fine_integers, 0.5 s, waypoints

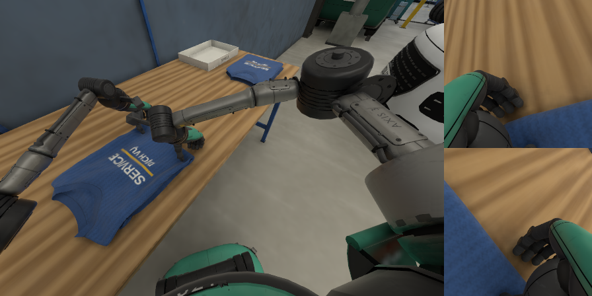R 490 1 18, -9 7 -99, 83 -54 -12, 50, tips 15 14 124, 21 79 125, 4 79 126, -12 80 122, -28 82 109. L 654 137 18, -9 7 -99, -83 55 11, 50, tips 15 -14 124, 21 -79 125, 4 -80 125, -12 -80 121, -28 -82 109. Base. Head -15 42. Camera 152 -22 448, 59 -19 -78, -26 -97 4
49021,131,1831,-26691,-14479,777,4994,1463,1392,12436,2057,7913,12545,371,7859,12551,-1249,8035,12170,-2786,8154,10903,65384,13736,1802,14668,-27177,-1557,5029,1452,-1409,12387,2091,-7916,12511,375,-7959,12523,-1207,-7973,12148,-2781,-8223,10934,0,0,0,-2627,7344

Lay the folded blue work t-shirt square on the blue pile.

48653,278,1383,-26600,-14427,915,4021,1460,1884,12435,2067,7429,12544,375,7377,12540,-1249,7535,12171,-2786,7554,10903,65100,13935,1455,14637,-27115,-1815,4014,1553,-1897,12445,2085,-7400,12504,377,-7451,12516,-1207,-7473,12148,-2781,-7823,10934,-1,-1,1,-2622,7347
